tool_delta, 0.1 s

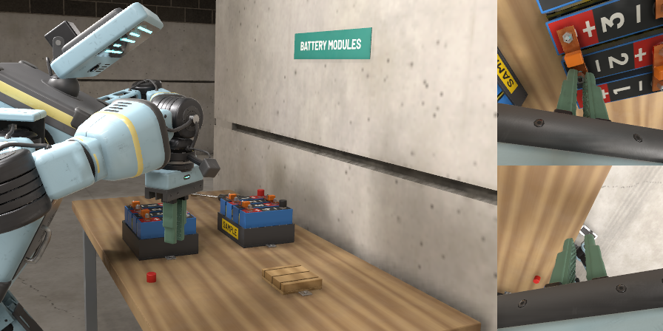R -123 297 967, -1 100 0, -47 0 -89, 13. L -196 367 1546, 0 100 0, -100 0 8, 9. Base. Camera 495, 0 17 98, 100 -3 0

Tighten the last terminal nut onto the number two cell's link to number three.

R500500500 L500500501500500500491 B500500500
